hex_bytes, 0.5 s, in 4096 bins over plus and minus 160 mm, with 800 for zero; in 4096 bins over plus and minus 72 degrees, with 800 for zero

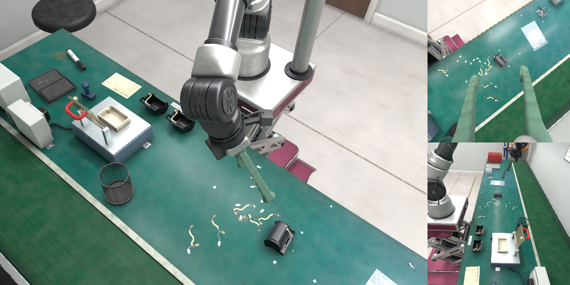R 104 703 466, 39 92 2, 42 -16 -89, 96. Camera 982, 2 78 63, 100 -2 0

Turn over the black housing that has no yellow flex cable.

76B748A4271B948991000
